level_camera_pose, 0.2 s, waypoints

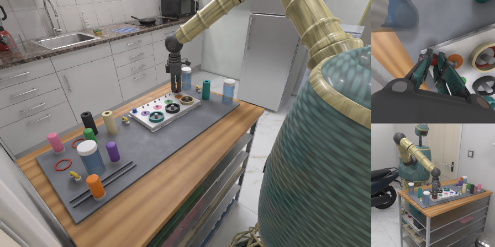R -59 485 977, 0 100 0, 15 0 -99, 13. Base. Camera 546, -1 60 80, 100 2 0
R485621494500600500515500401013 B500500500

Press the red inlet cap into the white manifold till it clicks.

R485621494500600500515500401023
